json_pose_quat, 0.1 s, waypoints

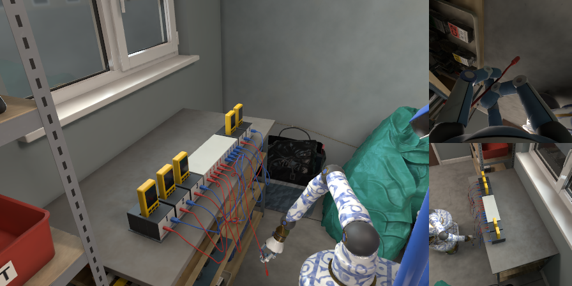R 429 -171 253, 30 33 -89, -94 25 -22, 17, tips 0 -7 141, -18 -10 95, -11 -19 139. Base. Camera 133 868 1501, 42 -78 -47, -89 -46 -4
{"arm": {"position": [0.429, -0.171, 0.253], "rotation": [0.228, -0.611, 0.757, 0.037], "gripper": 0.017, "thumb": [0.000, -0.007, 0.141], "index": [-0.018, -0.010, 0.095], "middle": [-0.011, -0.019, 0.139]}, "base": [0.000, 0.000, 0.000]}

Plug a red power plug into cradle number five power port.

{"arm": {"position": [0.460, -0.161, 0.249], "rotation": [0.227, -0.614, 0.755, 0.033], "gripper": 0.018, "thumb": [0.000, -0.007, 0.140], "index": [-0.018, -0.010, 0.096], "middle": [-0.001, -0.022, 0.133]}, "base": [0.000, -0.001, 0.000]}
